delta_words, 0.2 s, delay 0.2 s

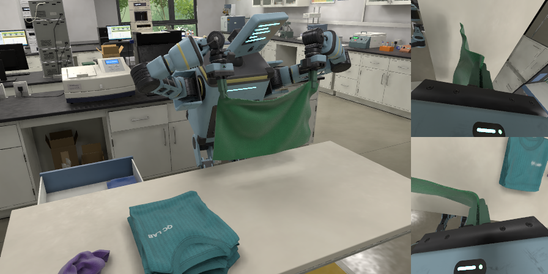R 62 322 1228, 13 94 -33, -70 -14 -70, 3. L 452 330 1379, -3 93 -37, 40 -33 -86, 3. Base. Camera 1516, -1 37 93, 100 3 0

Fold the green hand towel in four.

R left 1 near 1 tipaway 0 close 1 L left 1 near 1 tipaway 0 close 1 B497509509
